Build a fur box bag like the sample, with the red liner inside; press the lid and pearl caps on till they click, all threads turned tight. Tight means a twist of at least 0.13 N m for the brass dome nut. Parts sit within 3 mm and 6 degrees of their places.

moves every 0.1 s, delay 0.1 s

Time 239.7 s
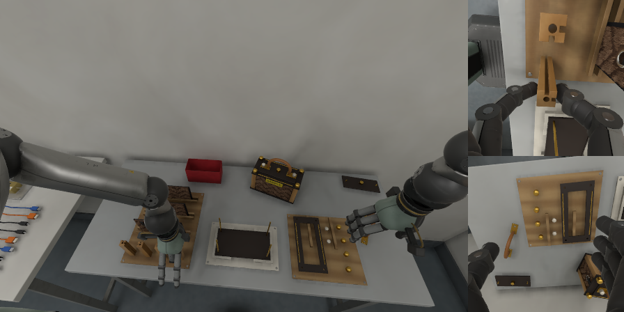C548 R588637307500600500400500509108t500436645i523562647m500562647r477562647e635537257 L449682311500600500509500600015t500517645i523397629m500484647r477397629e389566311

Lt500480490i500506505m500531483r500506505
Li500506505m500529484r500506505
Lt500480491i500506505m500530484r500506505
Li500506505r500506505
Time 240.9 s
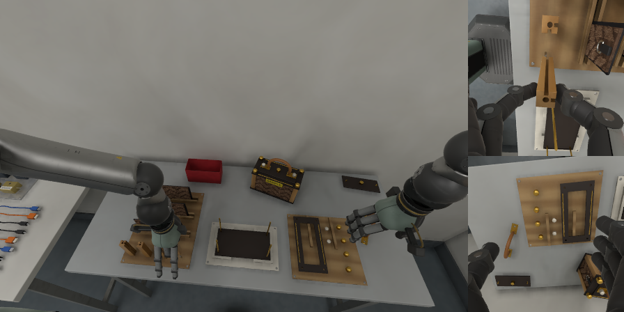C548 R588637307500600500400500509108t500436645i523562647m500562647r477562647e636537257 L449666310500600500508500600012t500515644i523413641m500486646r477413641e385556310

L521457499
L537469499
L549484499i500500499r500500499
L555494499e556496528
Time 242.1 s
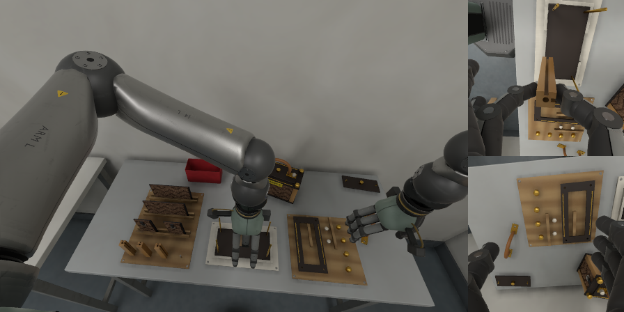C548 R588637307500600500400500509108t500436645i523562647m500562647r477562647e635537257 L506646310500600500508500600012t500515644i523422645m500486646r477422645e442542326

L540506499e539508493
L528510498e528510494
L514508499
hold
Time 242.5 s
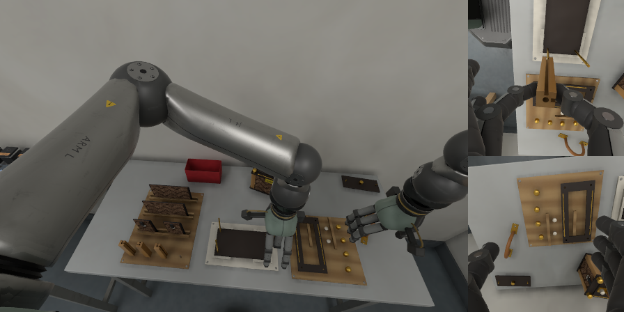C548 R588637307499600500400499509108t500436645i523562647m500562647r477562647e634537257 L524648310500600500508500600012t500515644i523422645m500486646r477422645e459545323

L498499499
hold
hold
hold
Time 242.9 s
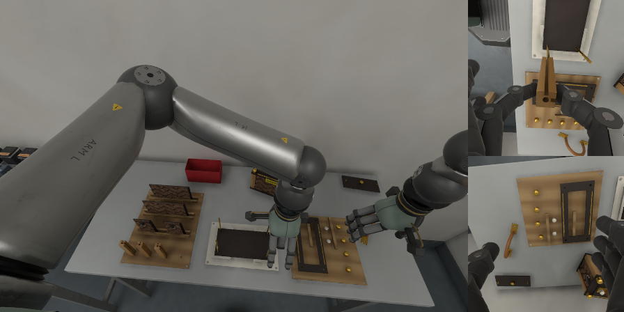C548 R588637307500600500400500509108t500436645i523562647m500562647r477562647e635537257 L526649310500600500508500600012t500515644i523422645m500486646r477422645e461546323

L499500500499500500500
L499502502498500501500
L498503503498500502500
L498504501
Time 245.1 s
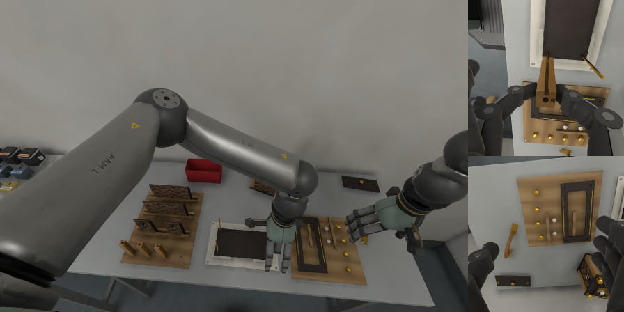C548 R588637307499600500400499509108t500436645i523562647m500562647r477562647e635537257 L525665311498600497508503600012t500515644i523422645m500486646r477422645e463555322

L499535499
L498526499
L498516499
L499506499
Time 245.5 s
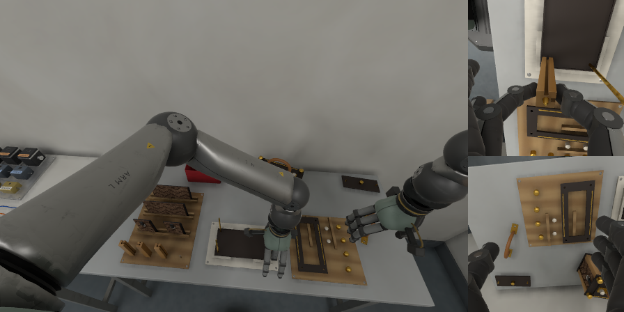C548 R588637307499600500400499509108t500436645i523562647m500562647r477562647e635537257 L525679311498600497508503600012t500515644i523422645m500486646r477422645e465566320

L499501499
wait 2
Lt500490496m500517493
Lt500499500m500501500
Lt500501500m500499500
hold
Lt500501500
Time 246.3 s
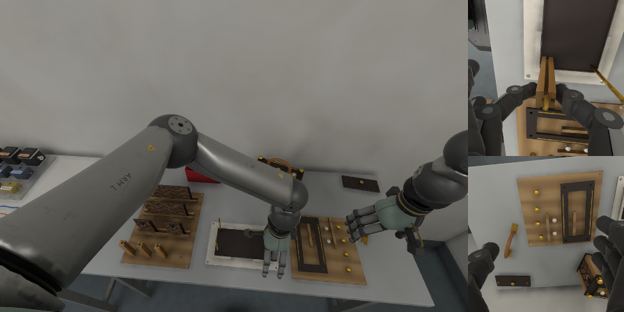C548 R588637307499600500400499509108t500436645i523562647m500562647r477562647e635537257 L525680311498600498508503600015t500517644i523422645m500484647r477422645e466567320

Lt500501500m500500499
Lt500505500i500498499m500495500r500498499
Lt500509500i500488494m500492500r500488494
Lt500507500i500483491r500483491
Lt500504500i500486492m500497500r500486492
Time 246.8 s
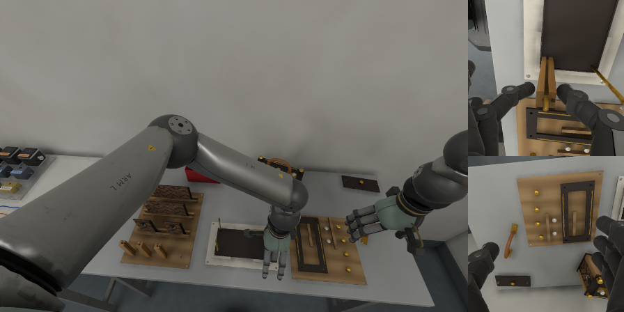C548 R588637307499600500400499509108t500436645i523562647m500562647r477562647e635537257 L525680311498600498508503600029t500524645i523411640m500477646r477411640e466567320

Li500489492r500489492
hold
Li500493494r500493494
Li500494494r500494494
Li500496496r500496496
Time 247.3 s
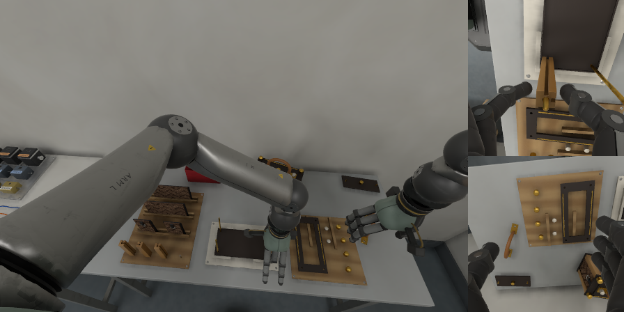C548 R588637307499600500400499509108t500436645i523562647m500562647r477562647e635537257 L525680311498600498508503600031t500525645i523402633m500477646r477402633e466567320

Li500497497r500497497
hold
L499492499
L499480499
L496470499
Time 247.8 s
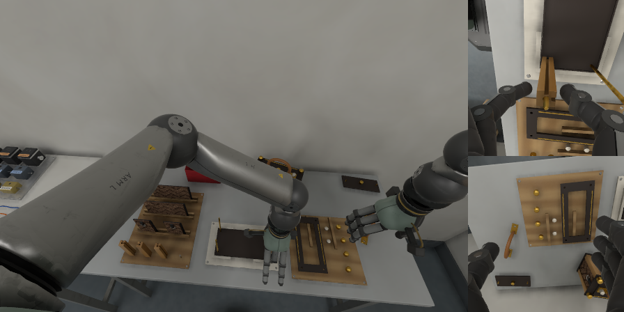C548 R588637307499600500400499509108t500436645i523562647m500562647r477562647e635537257 L525679311498600498508502600031t500525645i523401632m500477646r477401632e465566320

L490464499
L476471499i500496496r500496496
L457486499
L445496500
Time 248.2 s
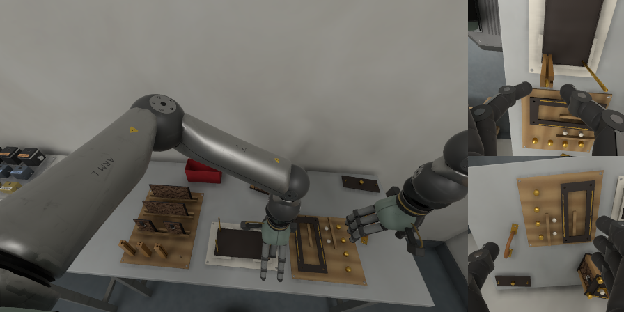C548 R588637307499600500400499509108t500436645i523562647m500562647r477562647e634537257 L520666311498600498508502600031t500525645i523400632m500477646r477400632e458558323

L442500500
L443500500501500499500
L444500499
L444500499e449491497
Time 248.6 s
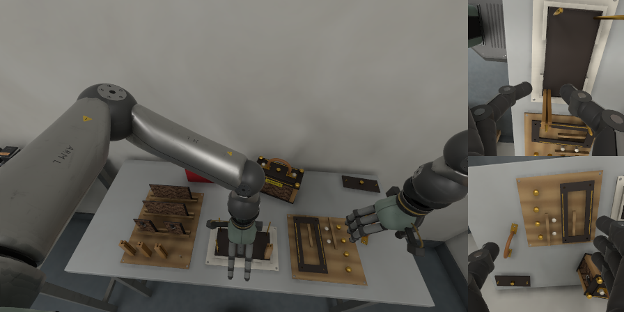C548 R588637307499600500400499509108t500436645i523562647m500562647r477562647e635537257 L494665311500600499508501600031t500525645i523400632m500477646r477400632e430555326

L443500500
L444499500
L443499500
L442499500
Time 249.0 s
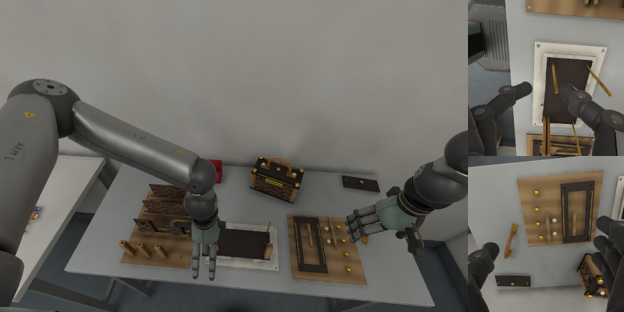C548 R588637307499600500400499509108t500436645i523562647m500562647r477562647e635537257 L473665311500600499508501600031t500525645i523400632m500477646r477400632e413552323

L443500500501500500500e440502472
L444501499e440510464
L442502499e441509458
L452508500e458509464
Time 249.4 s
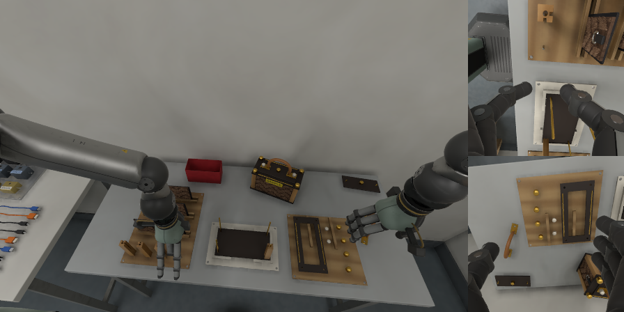C548 R588637307499600500400499509108t500436645i523562647m500562647r477562647e635537257 L448665312500600499508501600031t500525645i523400632m500477646r477400632e386553311

L469520500
L485522499
L495511500
hold
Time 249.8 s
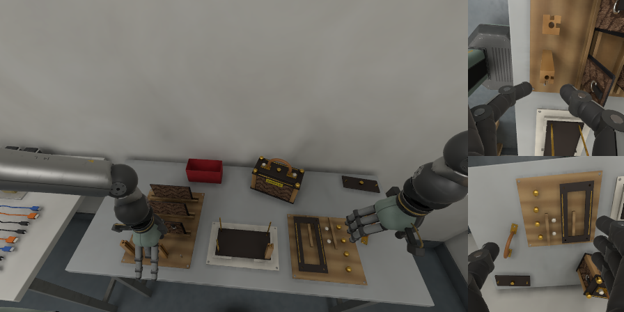C548 R588637307500600500400500509108t500436645i523562647m500562647r477562647e636537257 L434673312500600499509501600031t500525645i523400632m500477646r477400632e375558300

hold
hold
hold
L500509499
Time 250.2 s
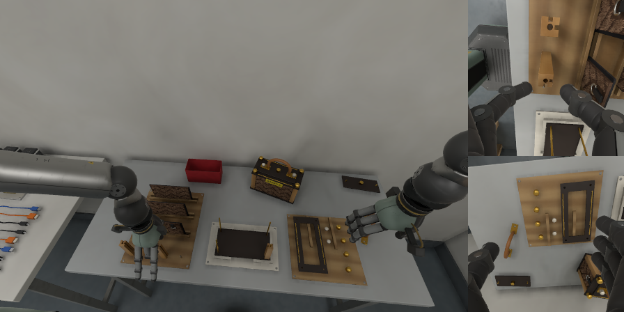C548 R588638307500600500400499509108t500436645i523562647m500562647r477562647e635537257 L433673312500600499508501600031t500525645i523400632m500477646r477400632e374558300

L500518499
L500521498
L500518499
L499510499
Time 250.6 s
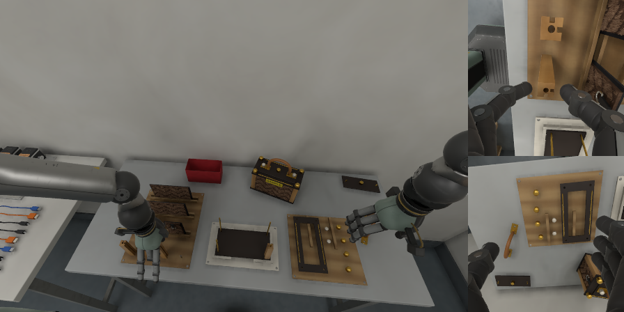C548 R588637307500600500400500509108t500436645i523562647m500562647r477562647e636537257 L434680312500600499509501600031t500525645i523400632m500477646r477400632e376563301

hold
hold
hold
hold
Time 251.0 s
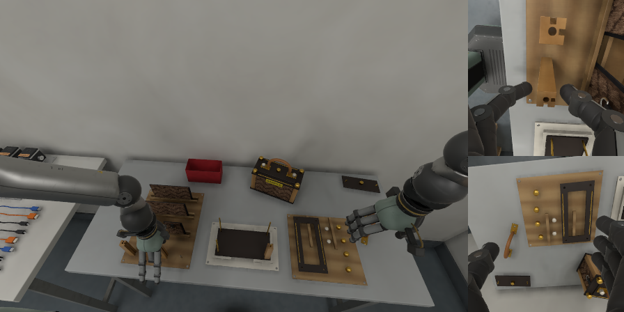C548 R588637307500600500400500509108t500436645i523562647m500562647r477562647e636537257 L433682312500600499508501600031t500525645i523400632m500477646r477400632e376563301

L500500499
L501500499
L501500499
hold
hold
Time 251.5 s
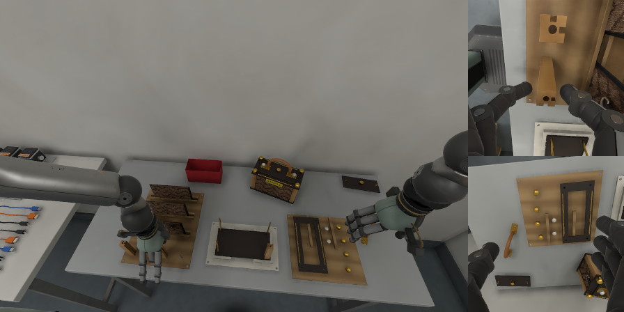C548 R588637307500600500400500509108t500436645i523562647m500562647r477562647e636537257 L434682312500600499508501600031t500525645i523400632m500477646r477400632e377563301

Lt500497500i500497497m500503500r500497497
Lt500496500m500504500
Lt500496500m500504500
Lt500496500m500504500
Lt500496500m500504500
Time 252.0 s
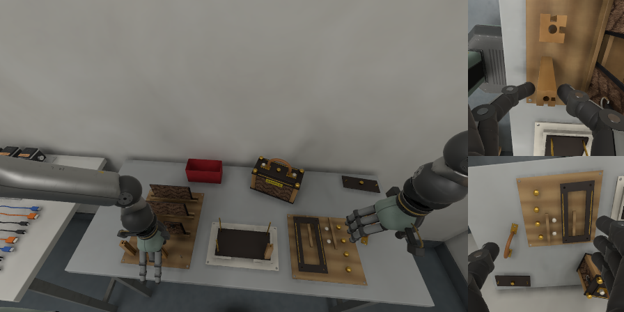C548 R588637307500600500400500509108t500436645i523562647m500562647r477562647e636537257 L434682312500600499508501600024t500522645i523401632m500480646r477401632e377563301

Lt500496500m500504500
Lt500496500m500504500
Lt500496500m500504500
Lt500500501m500501500
Lt500493497i500498498m500513495r500498498
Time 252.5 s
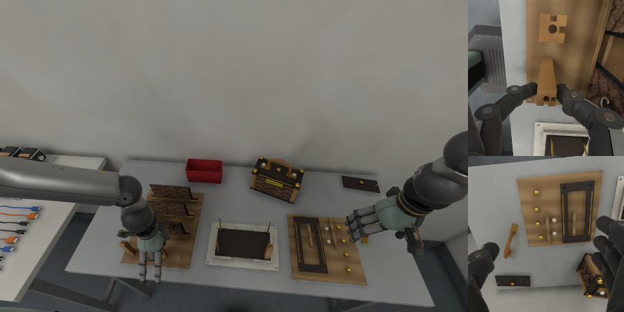C548 R588637307500600500400500509108t500436645i523562647m500562647r477562647e636537257 L434682312500600499508501600016t500518645i523401632m500484647r477401632e377563301

Lt500485493i500501501m500524488r500501501
L500500499t500480490i500504503m500529484r500504503
Li500505504r500505504
Lt500481491i500506504m500529485r500506504
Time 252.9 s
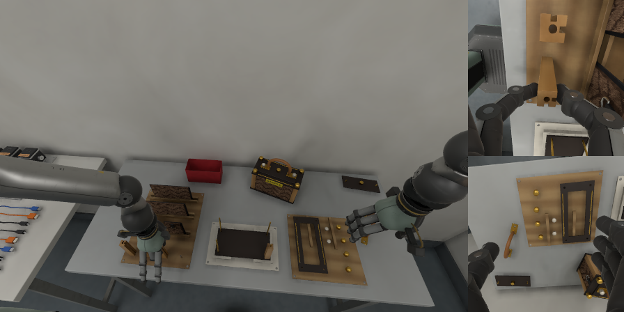C548 R588637307500600500400500509108t500436645i523562647m500562647r477562647e636537257 L434682312500600499508501600012t500516644i523404635m500486646r477404635e377563301

Li500506504r500506504
Li500505503r500505503
Li500506504r500506504
L499492499i500506504r500506504
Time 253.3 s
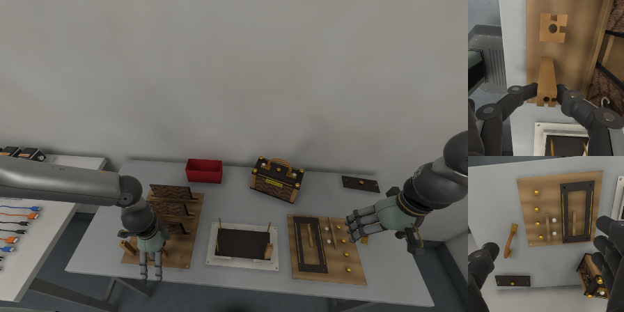C548 R588637307500600500400500509108t500436645i523562647m500562647r477562647e636537257 L434682312500600499508501600012t500516644i523411640m500486646r477411640e377563301

L499479499
L500467499i500502501r500501501
L500457499
L500452498r500498499
